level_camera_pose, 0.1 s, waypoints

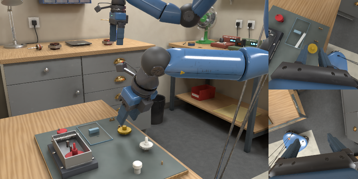R -83 160 1188, -8 100 0, -36 -3 93, 94. L -23 327 723, -34 85 41, 77 0 64, 38. Base. Camera 400, 0 31 95, 100 1 0
R479540547492600500464497593094 L494582431466585541577500564038 B500500500

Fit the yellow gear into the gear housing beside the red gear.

L492587433466585540577500564038
